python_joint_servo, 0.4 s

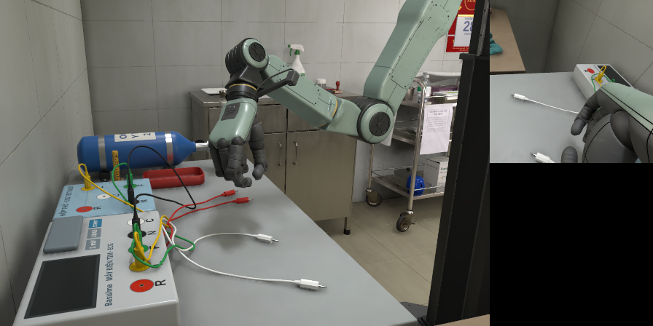R joints -12 23 99 31 -100 -23, 583 240 113, -23 12 -97, 62 78 -5, 10, tips 22 36 128, 23 77 130, 8 52 89, -13 49 80. Torso joints 631. Base. Camera 716 999 385, -15 -95 -29, -99 15 0
arm.servo_j([-0.210, 0.404, 1.727, 0.546, -1.737, -0.394])
arm.gripper.move(0.010)
arm.move_thumb(0.022, 0.036, 0.128)
arm.move_index(0.023, 0.077, 0.130)
arm.move_middle(0.008, 0.052, 0.089)
arm.move_ring(-0.013, 0.049, 0.080)
torso.move(0.631)
base.move(0.000, 0.000, 0.000)

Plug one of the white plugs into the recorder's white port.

arm.servo_j([-0.132, 0.387, 1.458, 0.806, -1.666, -0.489])
arm.move_thumb(0.022, 0.035, 0.129)
arm.move_index(0.024, 0.077, 0.131)
